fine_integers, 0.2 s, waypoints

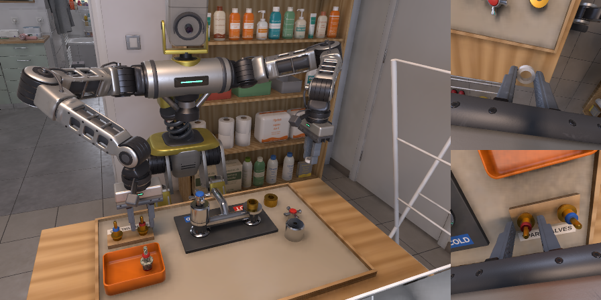R 448 -231 891, 0 0 -100, -1 -100 0, 36. L 432 278 995, 0 0 -100, -100 4 0, 28. Base. Camera 1138 -274 1437, -84 33 -44, 35 94 2
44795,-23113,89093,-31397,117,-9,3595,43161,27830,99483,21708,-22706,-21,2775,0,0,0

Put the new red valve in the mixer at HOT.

44797,-23122,89081,-31395,108,-14,0,43158,27828,99481,21707,-22706,-23,26,-19,-1,0
